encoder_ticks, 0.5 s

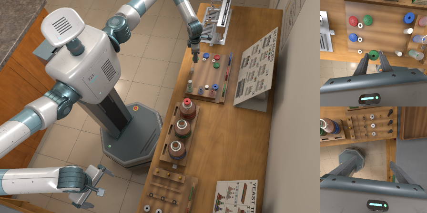R joints -10 123 12 123 118 -73 36, 427 -429 383, 0 0 -100, 0 -100 0, 128. L joints 89 92 -111 126 -104 73 -114, 366 504 119, 0 1 -100, 49 -87 0, 39. Torso joints 742. Base. Camera 819 -334 1345, -34 31 -89, 84 52 -14
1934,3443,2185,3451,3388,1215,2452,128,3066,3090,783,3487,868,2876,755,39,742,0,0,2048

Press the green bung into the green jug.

1934,3441,2185,3453,3386,1215,2453,128,3164,2902,780,3575,929,2944,961,29,744,0,0,2048
